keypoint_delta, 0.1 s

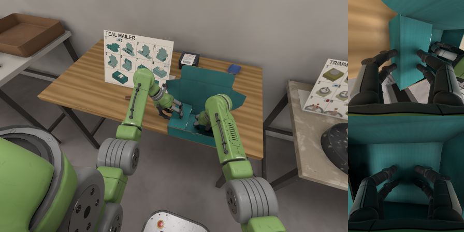R 155 694 456, -3 96 28, 96 11 -26, 36, tips 19 -26 147, 18 26 147, -18 27 146, -18 -26 147. L 6 643 492, 49 87 0, 84 -47 -25, 40, tips 19 30 148, 18 -26 147, -18 -29 147, -18 34 148. Base. Camera 1500, 0 80 60, 100 0 0

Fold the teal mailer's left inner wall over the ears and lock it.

R503515498501500500493500502i500500500m500516504r500500500 L520496496481519505459509511t500501499i500492499m500496500r500503499
